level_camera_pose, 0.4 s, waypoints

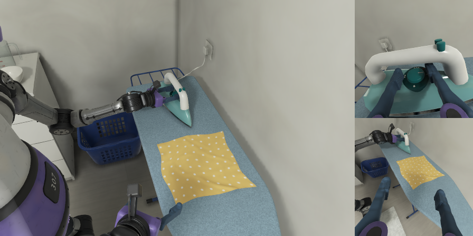R -52 575 314, 28 52 81, 93 8 -37, 100. L -10 695 903, 82 16 55, 56 0 -83, 52. Camera 1667, 0 69 73, 100 0 0
R487644328528552581593508463100 L497674476582516555556500417052

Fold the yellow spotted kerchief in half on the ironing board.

R497649334533556576589507456084 L490672472591520536537500407052
